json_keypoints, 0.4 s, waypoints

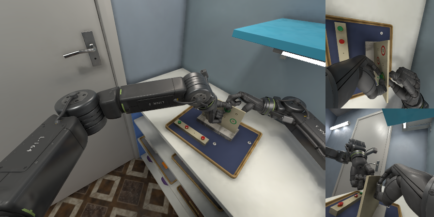R 548 -187 106, -17 84 -52, 46 54 71, 0, tips 14 30 90, 15 48 92, 5 37 57, -8 34 51, -18 34 46. L 533 -186 106, 17 -95 -25, -25 -29 92, 4, tips 14 -26 91, 15 -49 93, 5 -36 57, -8 -35 51, -18 -34 46. Base. Camera 138 6 450, 75 7 -66, 10 -100 0
{"right": {"points": [568.2, -287.5, 168.1, 543.0, -192.5, 98.6, 552.2, -181.8, 112.7], "thumb": [14.0, 30.4, 90.3], "index": [15.5, 47.7, 92.4], "middle": [5.4, 36.5, 57.1], "ring": [-8.1, 34.4, 50.7], "little": [-17.7, 34.0, 45.9]}, "left": {"points": [511.7, -72.0, 135.8, 529.6, -189.8, 117.3, 535.8, -182.9, 95.0], "thumb": [14.1, -25.7, 90.5], "index": [15.1, -48.6, 92.7], "middle": [5.3, -36.3, 57.1], "ring": [-8.3, -34.5, 50.5], "little": [-17.8, -33.8, 46.1]}, "base": [0.0, 0.0, 0.000]}

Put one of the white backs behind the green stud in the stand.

{"right": {"points": [571.5, -291.2, 168.1, 544.9, -197.9, 96.4, 557.0, -183.9, 114.9], "thumb": [14.0, 24.7, 90.4], "index": [14.6, 53.5, 92.3], "middle": [5.4, 36.5, 59.1], "ring": [-8.1, 34.4, 52.7], "little": [-17.5, 34.0, 45.9]}, "left": {"points": [507.4, -69.4, 137.0, 524.6, -188.1, 121.2, 532.2, -179.6, 93.6], "thumb": [13.9, -22.3, 90.7], "index": [15.0, -52.0, 92.9], "middle": [5.2, -36.4, 57.3], "ring": [-8.3, -34.7, 50.3], "little": [-17.5, -33.8, 46.2]}, "base": [0.1, -0.3, 0.000]}
